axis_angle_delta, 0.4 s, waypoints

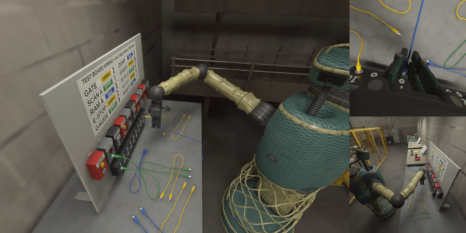R 681 -507 140, 5 -3 -100, 54 84 0, 12. Base. Camera 969 321 831, -37 -72 -58, -90 44 2

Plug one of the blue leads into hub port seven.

position: 3.7 -1.9 -4.2; rotation: -0.22 -0.93 -0.31 0.8; gripper: 0.0
base: 0.0 0.0 0.0
